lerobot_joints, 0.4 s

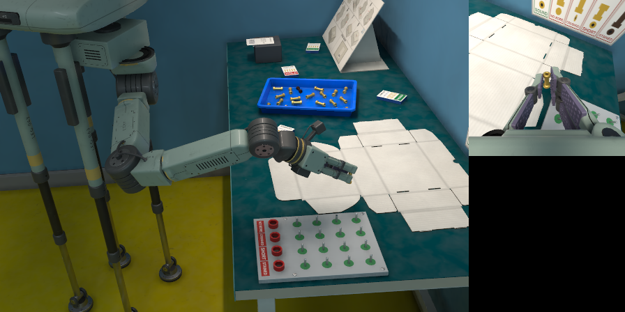R joints 67 78 -69 88 -81 58 -38, 888 -121 116, 64 53 -56, 72 -68 17, 13. Torso joints 534. Base. Camera 1121 -1182 839, -38 76 -53, 91 41 -7
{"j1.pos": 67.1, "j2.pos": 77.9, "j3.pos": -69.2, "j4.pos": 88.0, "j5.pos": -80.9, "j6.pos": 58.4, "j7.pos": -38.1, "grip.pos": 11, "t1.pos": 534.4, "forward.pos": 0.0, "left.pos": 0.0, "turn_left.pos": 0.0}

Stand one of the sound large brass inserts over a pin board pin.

{"j1.pos": 65.0, "j2.pos": 70.6, "j3.pos": -63.5, "j4.pos": 72.9, "j5.pos": -74.4, "j6.pos": 54.3, "j7.pos": -47.7, "grip.pos": 7, "t1.pos": 534.4, "forward.pos": 0.0, "left.pos": 0.0, "turn_left.pos": 0.0}
